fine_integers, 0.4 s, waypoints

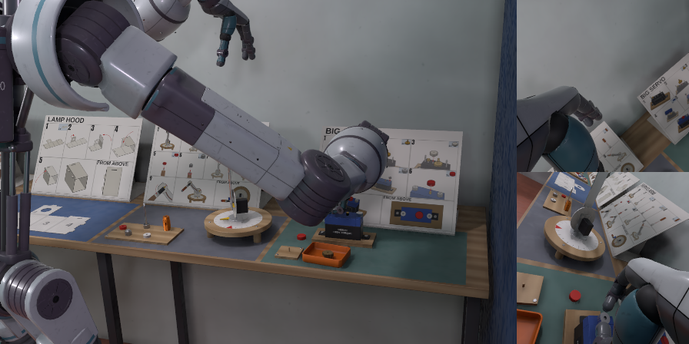R 674 -356 80, 0 0 -100, 26 97 0, 8, tips 24 38 134, 26 79 135, 9 54 93. L 636 -95 512, 0 0 -100, -100 0 0, 119, tips 21 14 152, 30 -130 154, 6 -130 154. Base. Camera -726 -1016 704, 80 51 -31, 52 -85 -5
67428,-35635,7994,-4143,-31140,57,825,2443,3784,13352,2625,7852,13513,897,5446,9256,63577,-9518,51246,-22192,22213,35,11900,2142,1351,15194,2992,-12963,15358,581,-13016,15447,0,0,0

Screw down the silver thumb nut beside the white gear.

67506,-35273,7967,6047,-30750,-86,827,2446,3793,13359,2624,7854,13508,897,5451,9215,63622,-9507,51356,-22202,22227,18,11900,2141,1351,15194,2992,-12964,15359,580,-13016,15447,9,-7,2
